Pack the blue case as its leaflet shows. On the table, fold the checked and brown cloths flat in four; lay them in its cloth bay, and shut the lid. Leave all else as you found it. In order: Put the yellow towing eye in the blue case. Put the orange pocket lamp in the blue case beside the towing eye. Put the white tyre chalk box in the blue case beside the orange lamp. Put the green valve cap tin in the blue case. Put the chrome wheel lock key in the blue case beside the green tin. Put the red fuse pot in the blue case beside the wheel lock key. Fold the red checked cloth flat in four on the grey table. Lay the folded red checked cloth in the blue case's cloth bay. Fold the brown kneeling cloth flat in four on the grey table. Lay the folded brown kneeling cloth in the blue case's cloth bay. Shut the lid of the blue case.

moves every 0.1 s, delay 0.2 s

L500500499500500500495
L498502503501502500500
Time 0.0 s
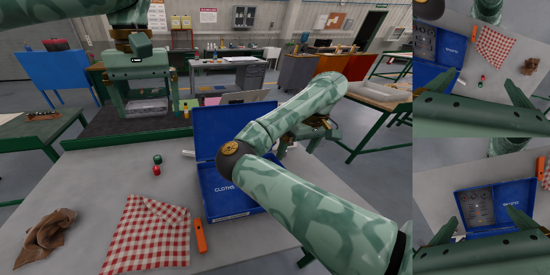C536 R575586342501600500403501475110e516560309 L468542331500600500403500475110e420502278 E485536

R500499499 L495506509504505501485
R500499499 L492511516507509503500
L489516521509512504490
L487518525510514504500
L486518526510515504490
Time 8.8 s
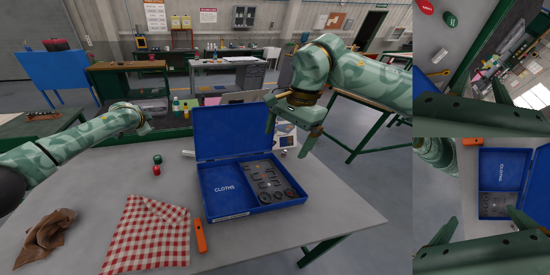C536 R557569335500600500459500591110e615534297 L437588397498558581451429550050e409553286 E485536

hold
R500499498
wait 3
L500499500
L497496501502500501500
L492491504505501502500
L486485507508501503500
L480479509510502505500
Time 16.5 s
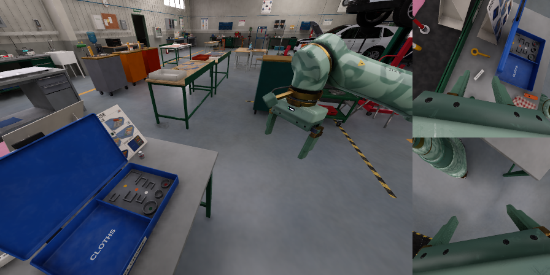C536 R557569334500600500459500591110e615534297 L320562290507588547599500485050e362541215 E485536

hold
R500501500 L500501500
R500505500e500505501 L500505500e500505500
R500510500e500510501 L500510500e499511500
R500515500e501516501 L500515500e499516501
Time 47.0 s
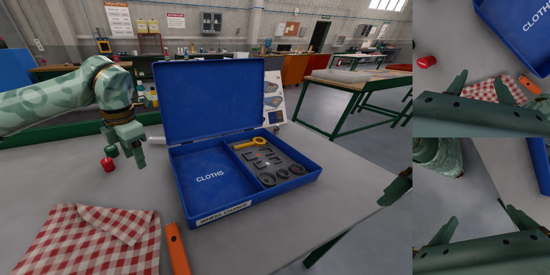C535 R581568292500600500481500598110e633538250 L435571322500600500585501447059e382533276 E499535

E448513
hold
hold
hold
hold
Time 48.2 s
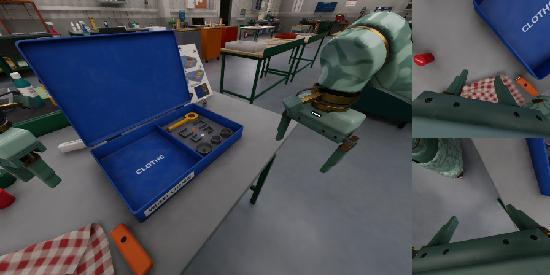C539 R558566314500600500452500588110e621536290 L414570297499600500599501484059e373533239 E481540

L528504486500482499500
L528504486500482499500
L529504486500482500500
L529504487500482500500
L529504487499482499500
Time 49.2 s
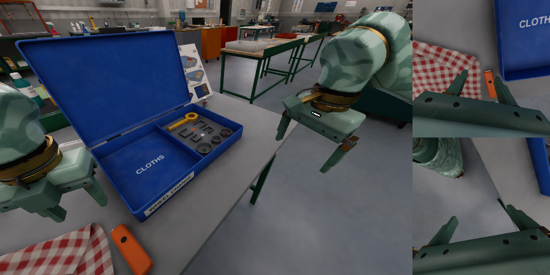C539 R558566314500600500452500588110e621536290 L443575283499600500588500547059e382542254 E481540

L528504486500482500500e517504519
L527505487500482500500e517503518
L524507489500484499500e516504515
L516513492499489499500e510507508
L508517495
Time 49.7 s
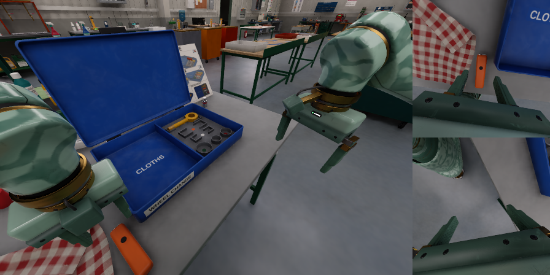C539 R558566314500600500452500588110e621536290 L456577277499600501571500570056e389545262 E481540

L503513498
hold
hold
hold
hold
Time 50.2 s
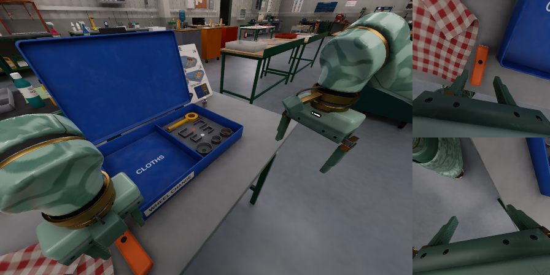C539 R558566314500600500452500588110e621536290 L461583275500600500564500577056e392549264 E481540

L499509498500500500496
L498519496500500500493
L497525496500500500493
L498525497501500500493
L499523498
L500520499
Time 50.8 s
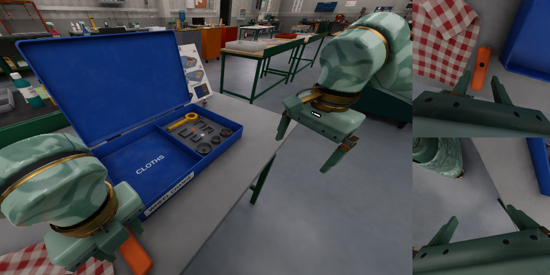C539 R558566314500600500452500588110e621536290 L460589274500600500564500577046e391553262 E481540

L500512500
hold
hold
L500499499500500500493
hold
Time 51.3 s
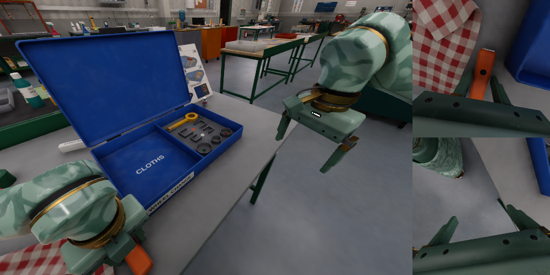C539 R558566314500600500452500588110e621536290 L460598274500600500564500577042e390558260 E481540

L500499499500500500493
hold
L500499500500500500493
hold
hold
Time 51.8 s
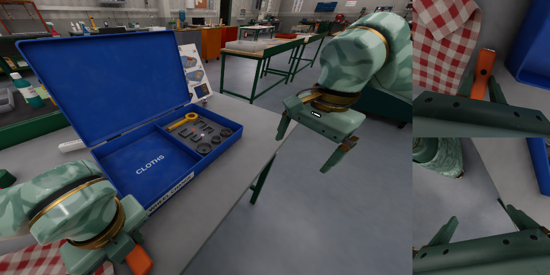C539 R558566314500600500452500588110e621536290 L459598274500600500564500577031e390558260 E481540

hold
L500489499
L500478499
L501465500
L501457500
L500453500
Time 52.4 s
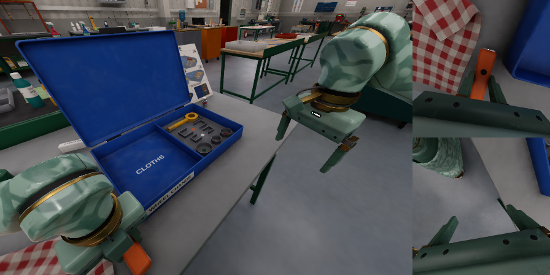C539 R558566314500600500452500588110e621536290 L459592274500600500564500577031e390553261 E481540

L500454499
L500462499
L500472499
L500486500
L500495500
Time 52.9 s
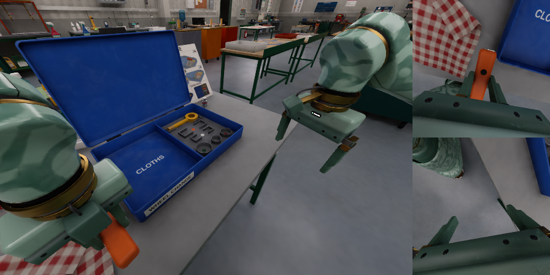C539 R558566314500600500452500588110e621536290 L459571274500600500564500577031e392540264 E481540

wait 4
L500500500
hold
hold
L500500499
hold
hold
B502498500
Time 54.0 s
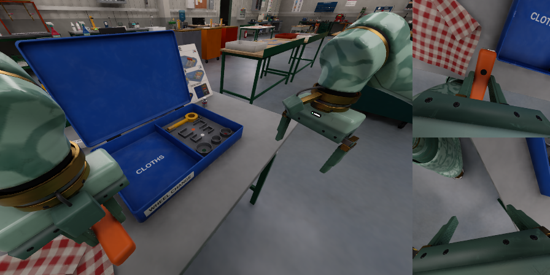C539 R558566314500600500452500588110e621536290 L459568274500600500564500577031e392538264 E481540

B504496500
B508492500
B511489499
B514486499
B516483499
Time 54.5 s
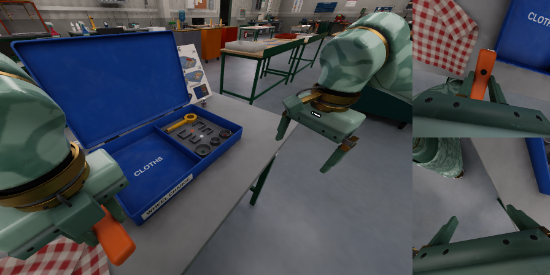C539 R558566314500600500452500588110e621536290 L459568274500600500564500577031e392538264 E481540

B519480500
B521478499
B523477499
B524476499
B525474499
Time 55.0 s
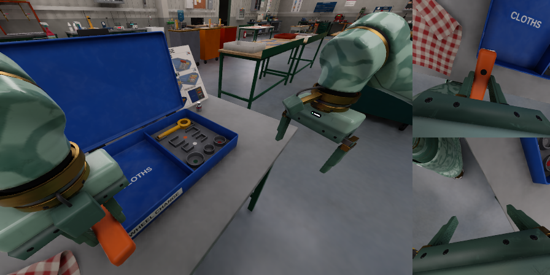C539 R558566314500600500452500588110e621536290 L459568274500600500564500577031e392538264 E481540

B525474499
B525474499
B525475499
B524475499
B523476499
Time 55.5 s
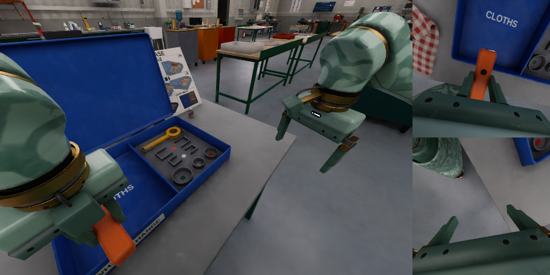C539 R558566314500600500452500588110e621536290 L459568274500600500564500577031e392538264 E481540

B521478499
B519481499
B516483499
B513486499
L501499499 B511489499
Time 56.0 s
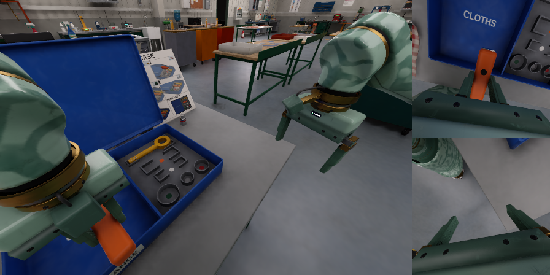C539 R558566314500600500452500588110e621536290 L459568274500600500564500577031e392538264 E481540

B508492500
B505495500
hold
hold
hold
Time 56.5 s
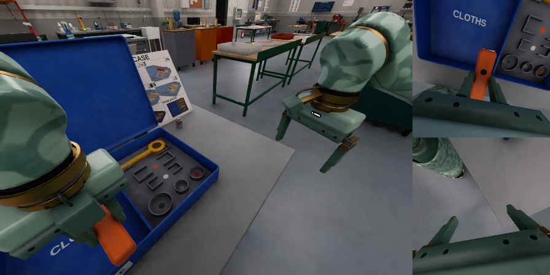C539 R558566314500600500452500588110e621536290 L460568274500600500564500577031e392538264 E481540

hold
hold
E505500
E525500
E557499
E591498
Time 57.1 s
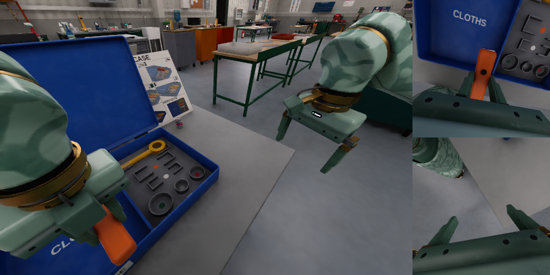C539 R558566314500600500453500588110e621536289 L460568274500600500565500576031e392538265 E481540

E617497
E626496
E618496
E593497
E557499
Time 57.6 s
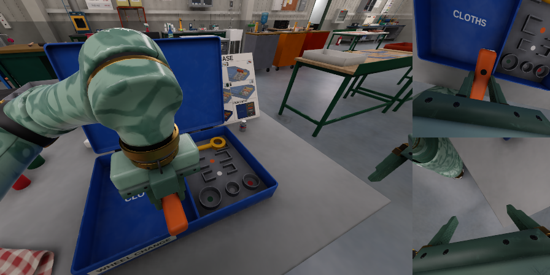C539 R594567269500600500508500600110e634537214 L490568288500600500595500530031e428538317 E514539

hold
hold
hold
hold
hold
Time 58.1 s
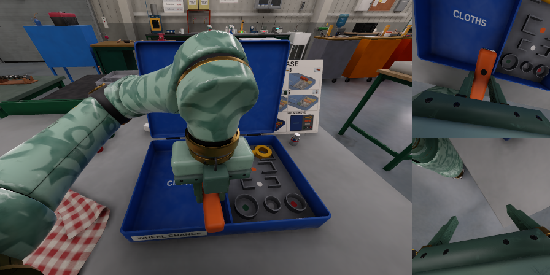C538 R600567249500600500527500596110e629537188 L502569289500600500599500511031e447538329 E525539

hold
L503500503500504500500
L507501507500509500500
L511502512500514500500
L513502515500517500500
L514502516501518500500
L514502516501519499500
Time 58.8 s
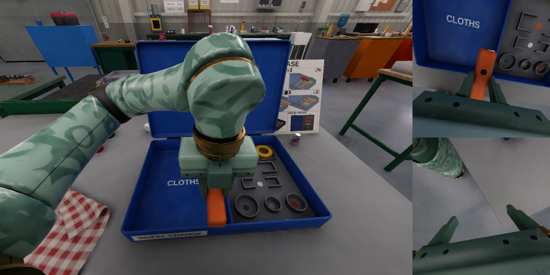C538 R600567249500600500527500596110e629537188 L505569292500600500600500496031e447536329 E525539

L514502516500519499500
L514502516500518499500
L515503516501518500500
L515503516501519500500
L515502516500519500500
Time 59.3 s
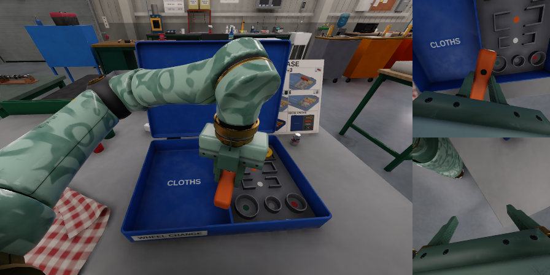C538 R600567249500600500527500596110e629537188 L512571300500600499594500466031e448534329 E525539

L514502516500518499500
L514502516501518499500
L514502516501519499500
L515502516500519500500
L515503516500519500500
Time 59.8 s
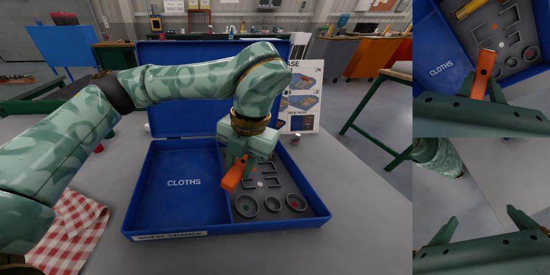C538 R600567249500600500527500596110e629537188 L521573309500600500575500434031e452530328 E525539

L515502516501519500500
L514502516501519499500
L514502516500518499500
L514503516500518500500
L515503516501519500500
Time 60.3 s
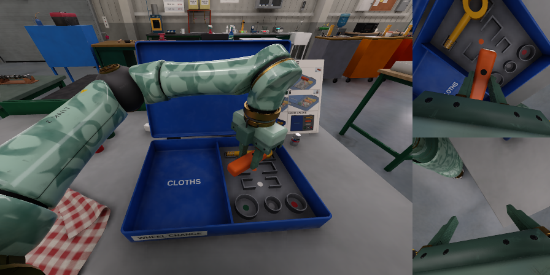C538 R600567249500600500527500596110e629537188 L529575318500600500548500412031e458528326 E525539

L515503515501519500500
L513504514500519499500
L511507513500518499500
L509514511501513500500
L508520508501508500500
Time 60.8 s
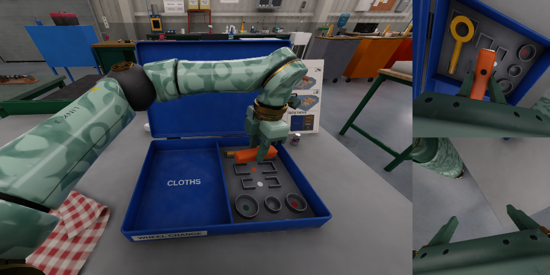C538 R600567249500600500527500596110e629537188 L536577326500600499516499401031e464527325 E525539

L505524505
L501523502
L499515500
hold
hold
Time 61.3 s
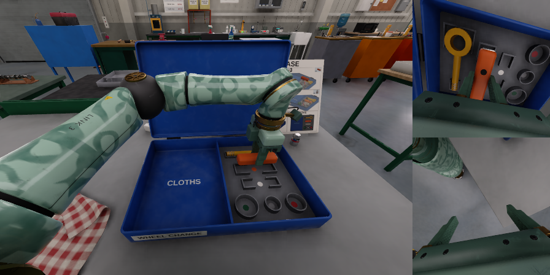C538 R600567249500600500527500596110e629537188 L539588329500600500506500400031e466533325 E525539

hold
L500499499
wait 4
L500498499
hold
hold
L499499500
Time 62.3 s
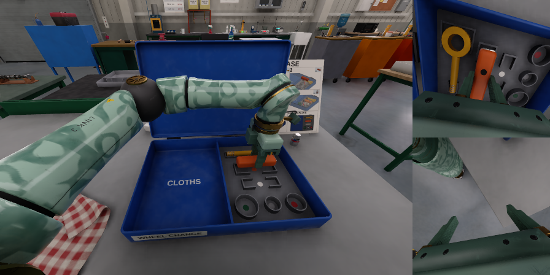C538 R600567249500600500527500596110e629537188 L539588329500600500506500400031e466533325 E525539

hold
L499499500500500501500
L499500499500500503500
L499500499499500506500
L498500499499500508500
L498500499500500508500
L499504499
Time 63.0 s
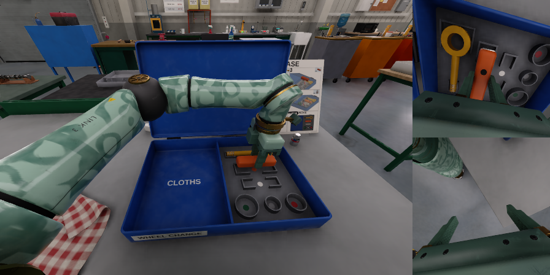C538 R600567249500600500527500596110e629537188 L539589329494600499506500400031e470532323 E525539

L500507499
L503508500
L506506500
L505505500500500497500
L501505500500500494500
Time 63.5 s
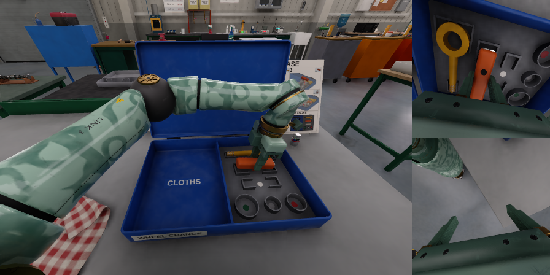C538 R600567249500600500527500596110e629537188 L539591329489599500506500400031e473532322 E525539

L498506500501500492500e483514508
L498507499501500492500
L498505499500500495500
hold
hold
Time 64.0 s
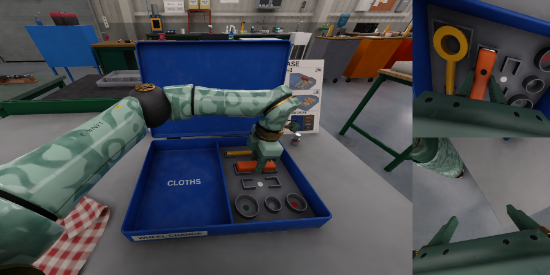C538 R600567249500600500527500596110e629537188 L540595329500600500506500400031e467538325 E525539

hold
hold
L499500500500500500510
hold
hold
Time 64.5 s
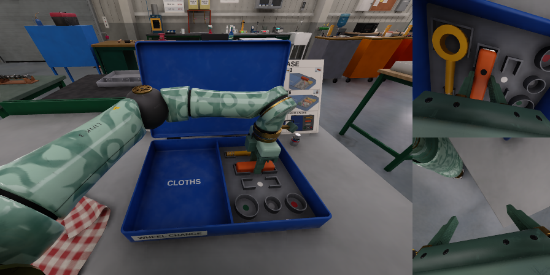C538 R600567249500600500527500596110e629537188 L540595329500600500506500400039e467538325 E525539

hold
L500492499
L500480499
L494466499500500499500
L484458498500501499500
L469463498500502498500
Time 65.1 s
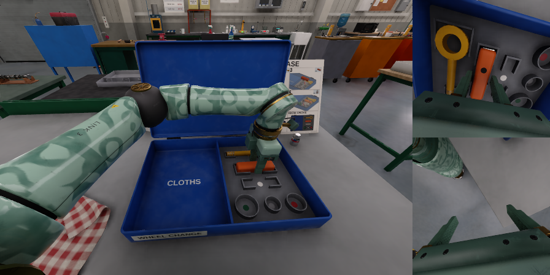C538 R600567249500600500527500596110e629537188 L540592329500600500506500400041e467536325 E525539

L455479497500503497500
L446493497499503496500
L442498497499504496500
L441500496499504497500
L441500496500503497500
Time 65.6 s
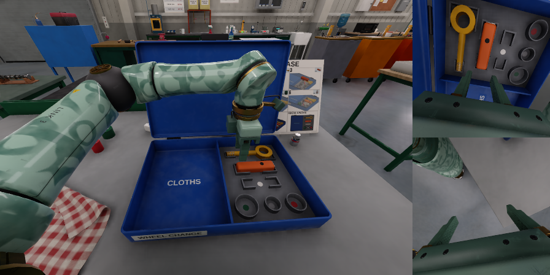C538 R600567249500600500527500596110e629537188 L520578328506600500502500400041e441530328 E525539

L441501496500503497500
L442500497499504497500
L442500497499504497500
L442500496499503496500
L441501496499503496500
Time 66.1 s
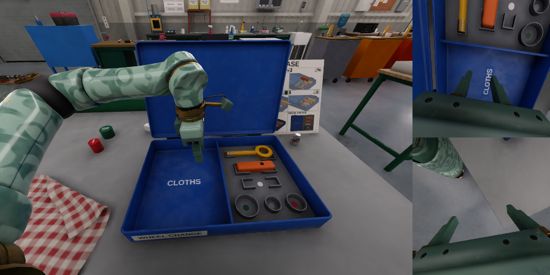C538 R600567249500600500527500596110e629537188 L493578327512599500496500400041e414532323 E525539

L442501496499504497500
L442500497500504497500
L442500498500504497500
L442500504500503496500
L444500511499504496500
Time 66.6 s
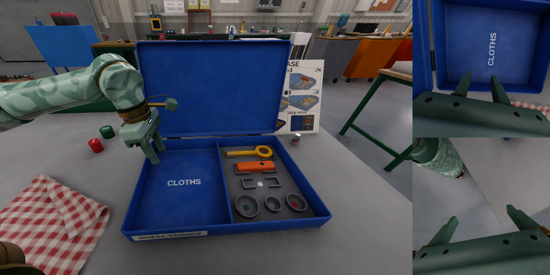C538 R600567249500600500527500596110e629537188 L460578326520598498489500401041e380538299 E525539

L448501522499504496500
L454501532499504496500
L462501542499504497500
L470500549500504497500
L476500553500504497500
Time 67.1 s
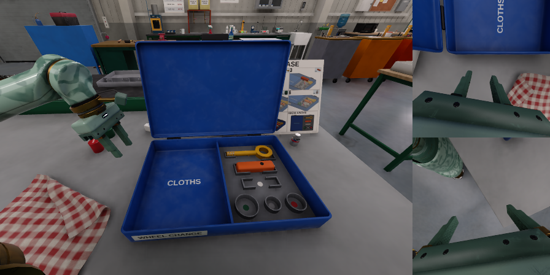C538 R600567249500600500527500596110e629537188 L436578335527596495483500402041e372541286 E525539

L479501554500503497500
L482501555500503497500
L487501557500504496500e533492542
L499501556500505496503
L514499553500504496500
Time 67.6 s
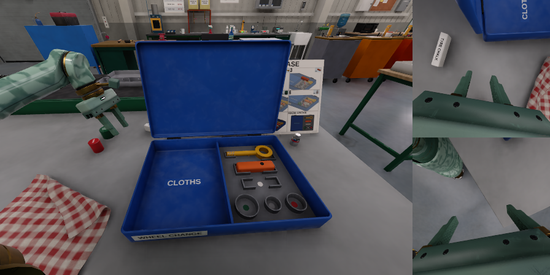C538 R600567249500600500527500596110e629537188 L424578364534594491475500403041e385539304 E525539

L530500543500504497503
L544500532500504497500
L543504521500503497500
L530512513
L514515506
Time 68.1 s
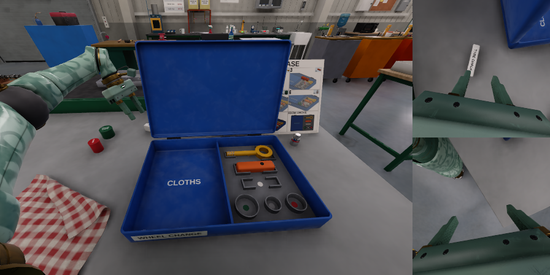C538 R600567249500600500527500596110e629537188 L434578385540591486468500405047e406535320 E525539

L505508502500500500500
hold
hold
hold
hold
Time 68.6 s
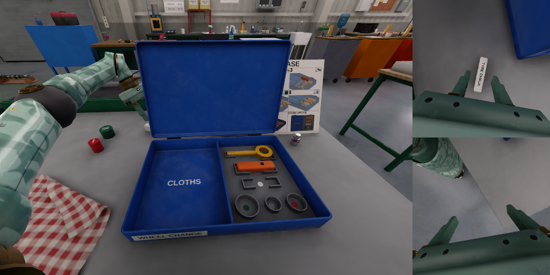C538 R600567249500600500527500596110e629537188 L443582388541590485467500406047e415537324 E525539

L501509498500500500496
L503518497
L503524497500500500497
L502524497
L500523498500500500497
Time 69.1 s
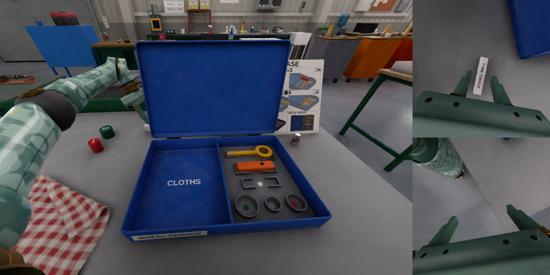C538 R600567249500600500527500596110e629537188 L444588387541590485467500406040e413541323 E525539

L500519499
L500511500500500500496
L500503500
hold
L500499499501500500497
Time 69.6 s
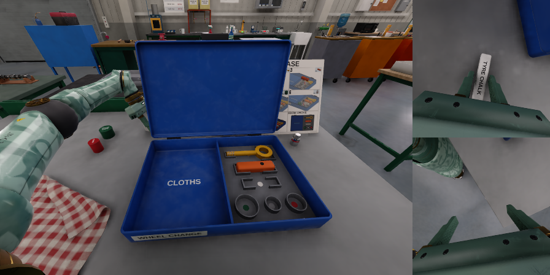C538 R600567249500600500527500596110e629537188 L444596387541590485467500406033e412544323 E525539

hold
L499500499500500500497
hold
L500499500500500500497
hold
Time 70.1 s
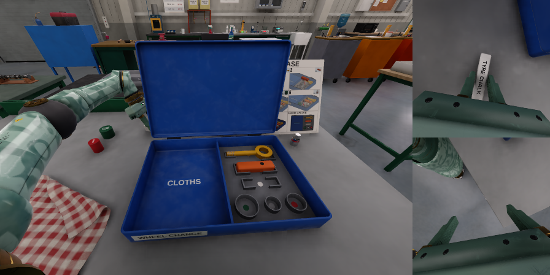C538 R600567249500600500527500596110e629537188 L444596387541590486467500406027e412545323 E525539

L500499500500500500497
hold
L500500499500500500497
hold
L500500499500500500497
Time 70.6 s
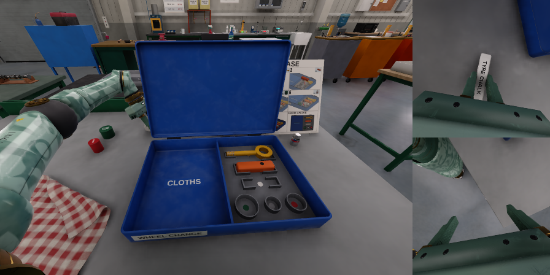C538 R600567249500600500527500596110e629537188 L444596387541590486467500406021e412545323 E525539

L500500500500500500497
hold
L500500500500500500497
hold
L500497499
L500486499
L499472499
